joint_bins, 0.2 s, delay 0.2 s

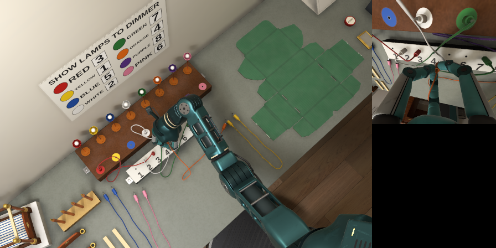R joints 33 43 60 47 -93 120, 562 -193 862, -4 22 -97, -80 -59 -10, 4, tips 0 -5 151, 16 9 152, -6 4 152. Torso joints 649. Base. Camera 352 89 2211, 13 -27 -96, -91 -41 0

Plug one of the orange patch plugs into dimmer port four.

125 133 116 127 135 125 36 128 128 128 128 128 128 128 128 128 128 128 128 128
